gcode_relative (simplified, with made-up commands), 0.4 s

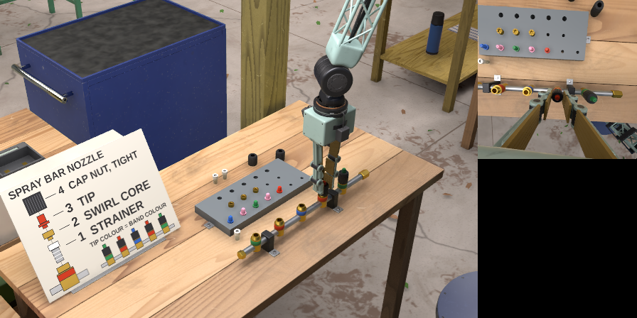R 706 126 110, 0 0 -100, -75 -66 0, 29. Base. Camera 890 1667 1248, 3 -82 -57, -100 -4 0

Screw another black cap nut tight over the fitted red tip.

G91 G1 X0.0 Y0.0 Z0.0 A-0.1 B-0.1 C-34.7 S20.3
